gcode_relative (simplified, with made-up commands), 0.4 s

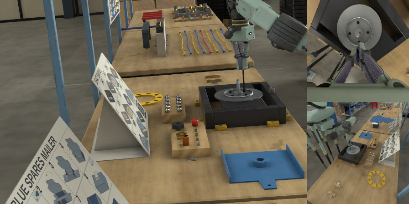R 514 -58 175, -2 5 -100, 65 -76 -6, 3. Base. Camera 797 1758 614, 4 -96 -29, -100 -1 -9

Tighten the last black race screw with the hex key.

G91 G1 X-0.1 Y1.1 Z0.0 A0.2 B-0.2 C-50.5 S0.0
